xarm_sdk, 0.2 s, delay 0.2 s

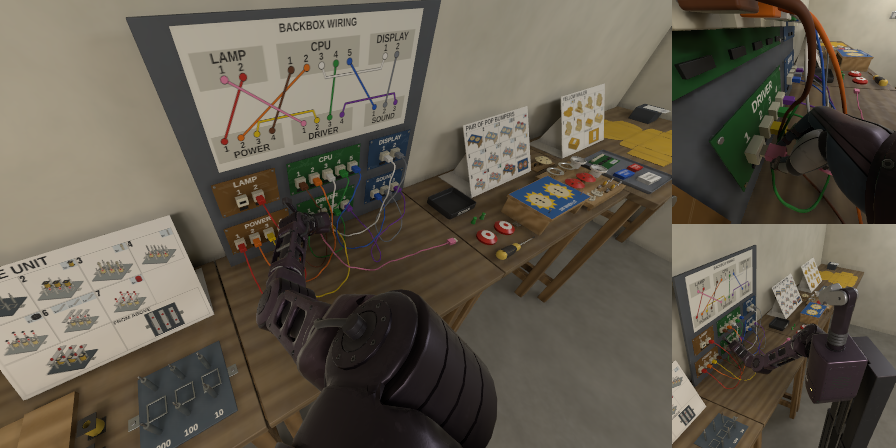R 429 -643 971, 50 -42 -75, -65 -76 -2, 7, tips 10 26 106, 13 53 107, 5 38 52, -8 36 47, -18 35 43. Base. Head -65 43. Camera 85 -78 1579, 31 -66 -68, -90 -43 0
arm.set_servo_cartesian([428.7, -642.7, 971.0, -178.8, -41.0, -41.7])
arm.set_gripper_position(72)
arm.move_thumb(9.7, 26.3, 105.6)
arm.move_index(13.1, 53.3, 107.0)
arm.move_middle(5.2, 38.2, 52.5)
arm.move_ring(-8.3, 35.9, 47.3)
arm.move_little(-18.2, 35.3, 42.8)
base.move(0.0, 0.0, 0.0)
head.move(-64.8, 43.1)

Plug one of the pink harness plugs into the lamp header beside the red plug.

arm.set_servo_cartesian([431.5, -644.9, 970.8, -177.8, -41.9, -41.8])
arm.set_gripper_position(0)
arm.move_thumb(14.5, 50.2, 97.0)
arm.move_index(16.8, 29.3, 97.6)
arm.move_middle(5.2, 38.2, 52.4)
arm.move_ring(-8.4, 35.9, 47.1)
arm.move_little(-18.2, 34.7, 43.6)
base.move(-0.1, -0.1, 0.0)
